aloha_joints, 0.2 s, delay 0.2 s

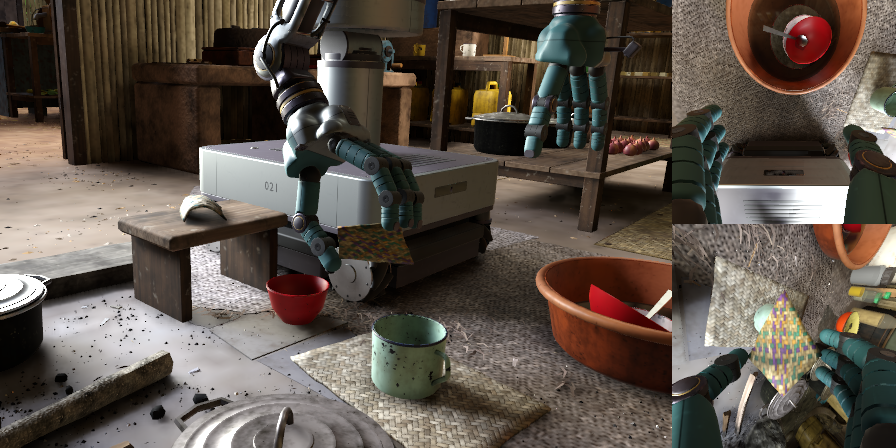R joints 33 108 -35 86 -22 -67 -6, 434 -456 229, 62 -5 -78, 77 17 61, 127, tips 0 -78 232, 37 72 235, 0 77 234, -37 72 235. L joints 2 91 6 89 87 -26 0, 552 0 366, 0 0 -100, 0 -100 0, 202, tips 0 120 232, 37 -117 234, 0 -117 234, -37 -117 234. Torso joints 23. Camera 1002 -1167 478, -64 73 -25, 74 67 3
[0.043, 1.587, 0.110, 1.559, 1.524, -0.460, 0.002, 1.00, 0.000, 0.120, 0.232, 0.037, -0.117, 0.234, 0.000, -0.117, 0.234, -0.037, -0.117, 0.234, 0.582, 1.878, -0.615, 1.507, -0.377, -1.168, -0.102, 0.63, 0.000, -0.078, 0.232, 0.037, 0.072, 0.235, 0.000, 0.077, 0.234, -0.037, 0.072, 0.235, 0.023]

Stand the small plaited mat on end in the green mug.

[0.043, 1.587, 0.109, 1.559, 1.524, -0.460, 0.002, 1.00, 0.000, 0.120, 0.232, 0.037, -0.117, 0.234, 0.000, -0.117, 0.234, -0.037, -0.117, 0.234, 0.573, 1.879, -0.623, 1.477, -0.377, -1.190, -0.380, 0.61, 0.000, -0.076, 0.232, 0.037, 0.072, 0.235, 0.000, 0.074, 0.234, -0.037, 0.071, 0.235, 0.023]
